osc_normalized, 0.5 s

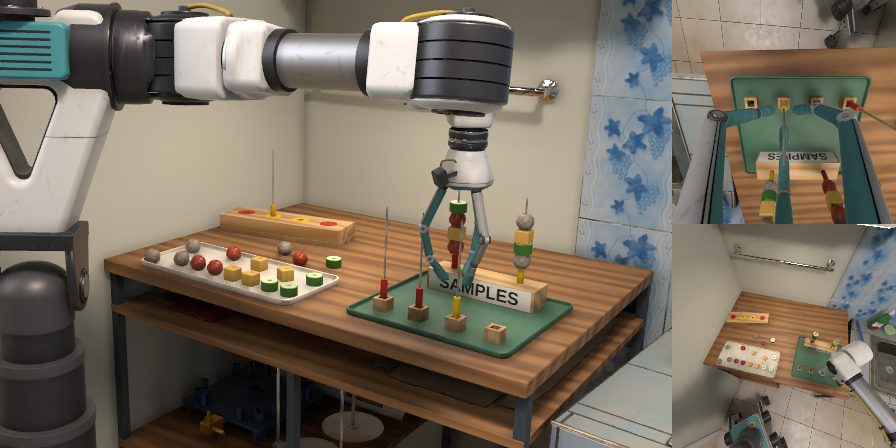R 163 -617 97, 0 0 -100, 94 33 0, 31, tips 0 -22 200, 19 11 200, -19 11 199. Base. Camera -1043 -327 501, 96 -7 -26, -7 -100 2

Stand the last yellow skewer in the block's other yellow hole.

[-0.003, -0.003, -0.244, 0.000, 0.000, 0.000, 0.64, 0.000, 0.000, 0.000, 0.000, 0.000, 0.000, 0.000, 0.000, 0.000, 0.000, 0.000, 0.000]
